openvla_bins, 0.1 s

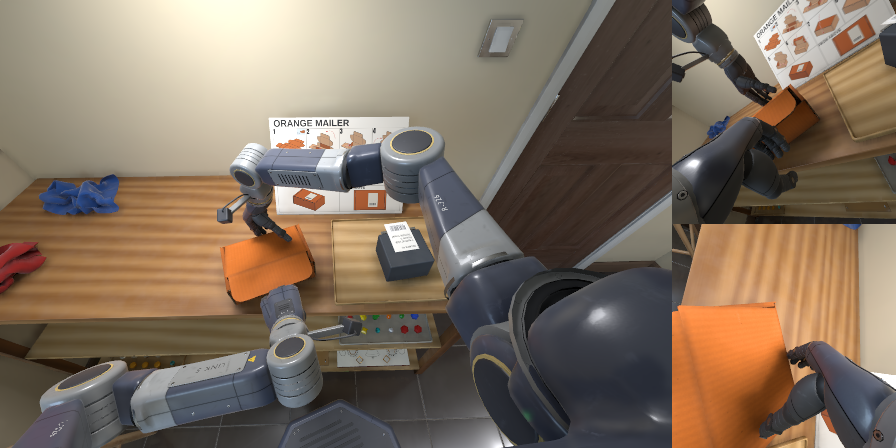R -168 31 700, 43 67 60, -77 -6 63, 96, tips 15 -10 124, 20 107 124, 4 104 125, -12 105 122, -28 103 103. L -97 196 592, -9 47 88, 33 85 -42, 30, tips 15 -24 124, 21 -70 125, 4 -68 125, -12 -70 122, -27 -72 109. Base. Head -21 49. Camera 1445, 0 -66 -75

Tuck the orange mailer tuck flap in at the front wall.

126 127 127 124 133 123 255 128 128 128 128 128 128 128 128 128 128 128 128 128 128 128 125 124 134 139 125 131 83 128 128 128 128 128 128 128 128 128 128 128 128 128 128 128 128 128 128 128 128
